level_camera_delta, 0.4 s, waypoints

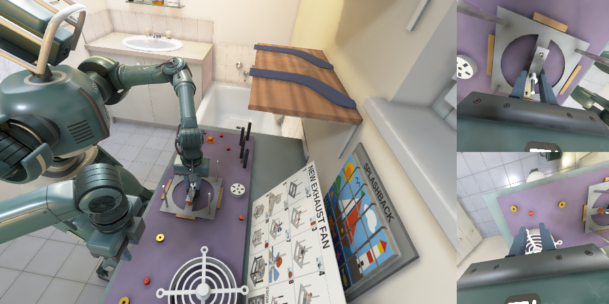R -182 491 218, -1 100 1, 14 0 99, 26. L -81 605 495, 0 100 1, -100 0 5, 26. Base. Camera 675, 5 66 75, 100 -7 0

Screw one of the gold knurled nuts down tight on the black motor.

R504516521500500500512 L500470501 B500500500
